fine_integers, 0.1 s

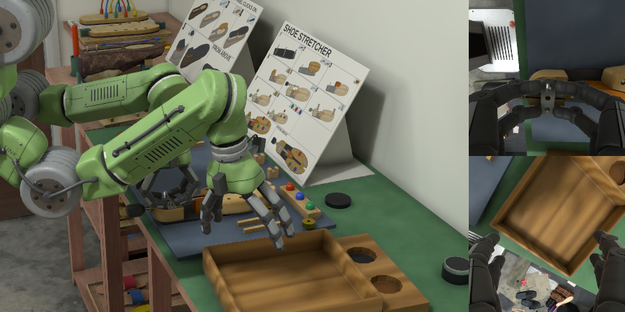R 412 -344 140, 21 -1 -98, 53 -84 12, 126, tips 18 -72 147, 18 72 147, -18 72 147, -18 -72 147. L 379 -44 45, -1 -1 -100, 100 -3 -1, 13, tips 18 16 129, 18 -13 129, -18 -13 130, -18 16 130. Base. Camera -99 -1367 816, 39 82 -43, 91 -42 2
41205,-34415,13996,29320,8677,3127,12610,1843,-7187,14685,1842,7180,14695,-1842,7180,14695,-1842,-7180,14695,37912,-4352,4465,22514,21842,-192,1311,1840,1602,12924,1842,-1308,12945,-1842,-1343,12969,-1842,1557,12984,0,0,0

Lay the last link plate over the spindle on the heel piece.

43883,-32742,13006,28834,10235,2793,10666,1843,-6169,14668,1842,6152,14674,-1842,6152,14674,-1842,-6152,14674,37888,-4354,4326,22528,21840,-228,1496,1840,1704,12925,1842,-1404,12946,-1842,-1439,12968,-1842,1659,12985,-2,-7,0
